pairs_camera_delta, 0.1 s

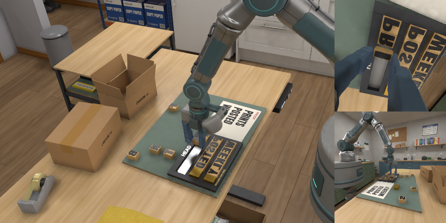R 120 111 1328, 10 78 62, 86 25 -45, 35. Base. Camera 982, -10 -78 -62

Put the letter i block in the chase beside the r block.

position x=+0 y=+2 z=+2 grip=-10 | base forward=+0 left=+0 turn_left=+0.0
